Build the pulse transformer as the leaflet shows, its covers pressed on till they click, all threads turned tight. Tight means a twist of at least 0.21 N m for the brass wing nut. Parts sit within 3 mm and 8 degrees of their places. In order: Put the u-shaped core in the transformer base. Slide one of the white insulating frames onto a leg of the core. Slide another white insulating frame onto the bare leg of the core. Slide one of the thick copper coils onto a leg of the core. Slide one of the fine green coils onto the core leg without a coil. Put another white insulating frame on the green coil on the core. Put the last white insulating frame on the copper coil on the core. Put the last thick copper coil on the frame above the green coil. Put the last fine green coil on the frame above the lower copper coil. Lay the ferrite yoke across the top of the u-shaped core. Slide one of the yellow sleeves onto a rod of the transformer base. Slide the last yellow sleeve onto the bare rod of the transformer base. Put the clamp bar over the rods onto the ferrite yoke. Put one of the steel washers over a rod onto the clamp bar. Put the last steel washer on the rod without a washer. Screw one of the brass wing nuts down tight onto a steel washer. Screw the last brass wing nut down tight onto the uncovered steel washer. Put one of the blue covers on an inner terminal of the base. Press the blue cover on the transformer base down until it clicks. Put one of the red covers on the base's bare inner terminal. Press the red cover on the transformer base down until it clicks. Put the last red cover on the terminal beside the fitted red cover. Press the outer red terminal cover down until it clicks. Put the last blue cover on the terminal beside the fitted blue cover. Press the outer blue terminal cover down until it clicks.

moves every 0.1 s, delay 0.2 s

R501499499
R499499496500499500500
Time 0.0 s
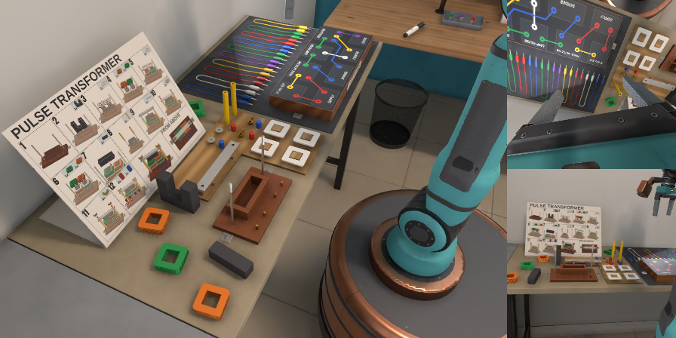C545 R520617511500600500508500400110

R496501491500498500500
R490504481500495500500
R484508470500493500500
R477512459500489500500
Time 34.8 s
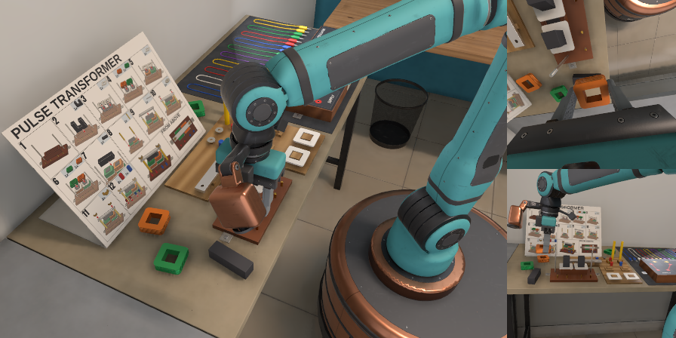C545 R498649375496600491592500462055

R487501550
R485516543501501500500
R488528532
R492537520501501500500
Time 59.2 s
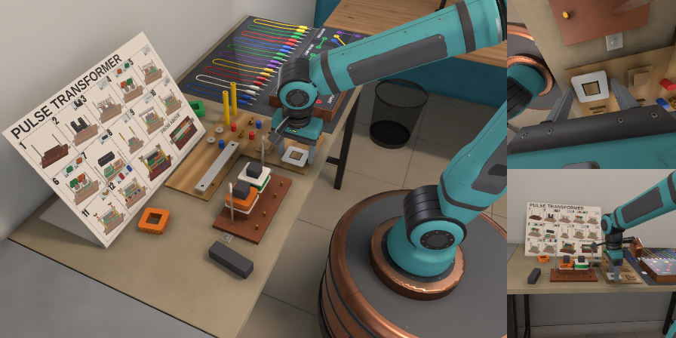C545 R526681440506599512409500542069

hold
R501499500500500500460
R501499500500500500460
R501499500500500500460
R501499500500500500490
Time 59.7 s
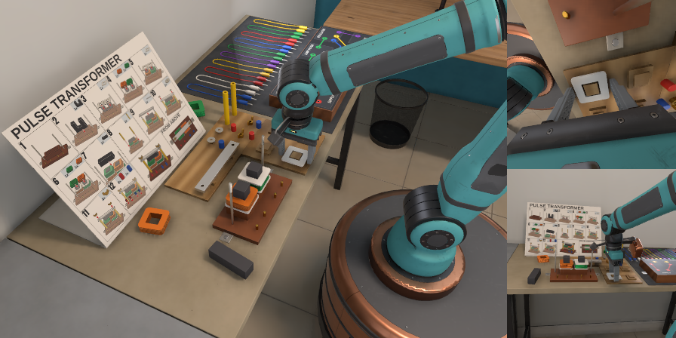C545 R526681440506599512409500542057

R501496500500500500490
R501490500500500500490
R500480498
R499470494
R496463485
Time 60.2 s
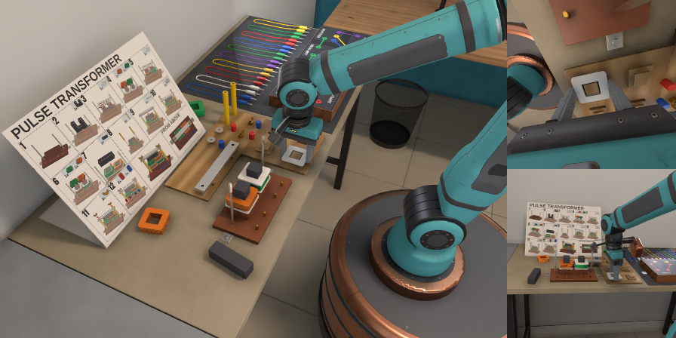C545 R526680440506599512409500542057

R493461473
R489465460
R485471448500500500500
R480477442
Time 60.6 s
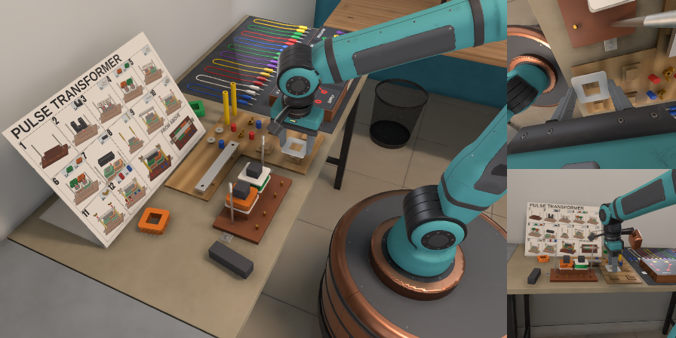C545 R525670436506599513409500542057

R473481442
R465482447
R456483453
R450485459
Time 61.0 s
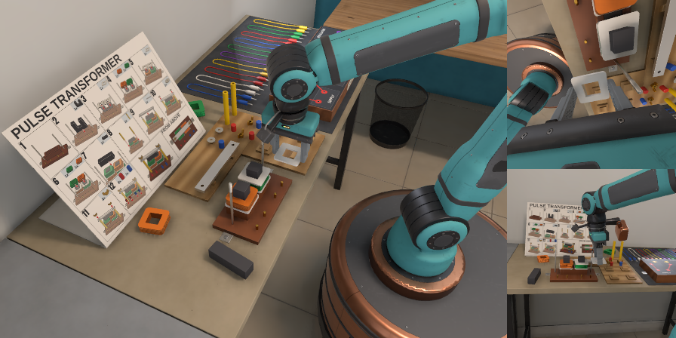C545 R519661419506599514409499542057

R448490465
R453498472
R463507479500501500500
R476513487
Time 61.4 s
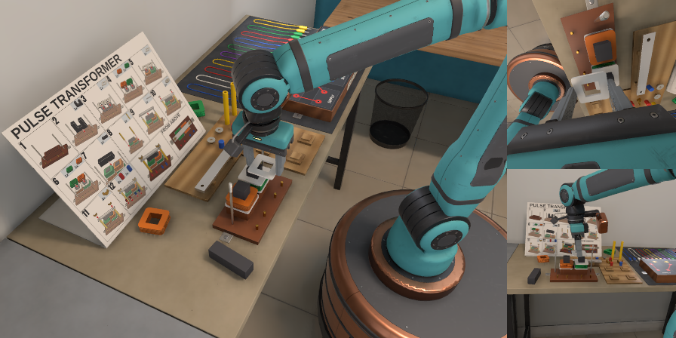C545 R504656404506599513409500542057

R487516493
R495514497
hold
hold
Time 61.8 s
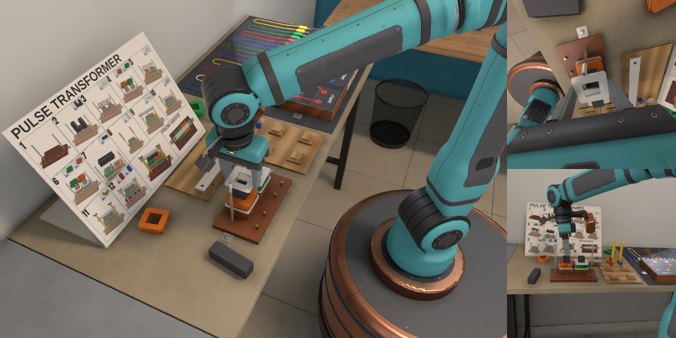C545 R493660398506599513409500542057

hold
hold
R501500500
R501501500500499500500
R501502500
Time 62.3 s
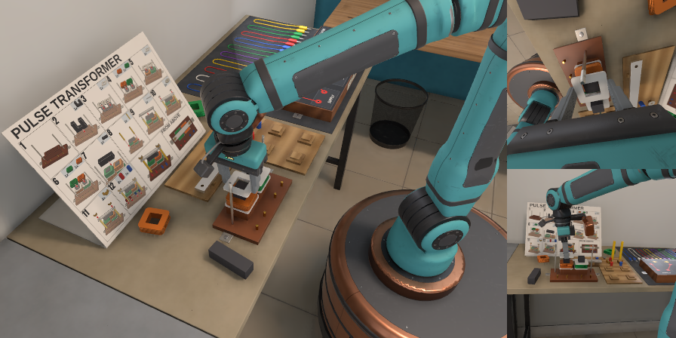C545 R493662398506599513409500542057

R501504500
R501505500
R501506500
R501506500
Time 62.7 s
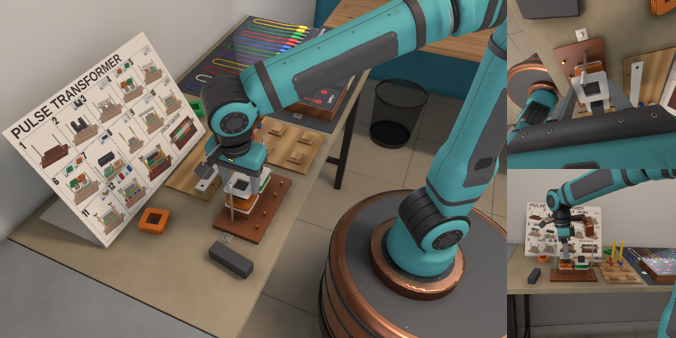C545 R493663398506599513409500542057

R501507500
R501506500
R501506500
R501506500
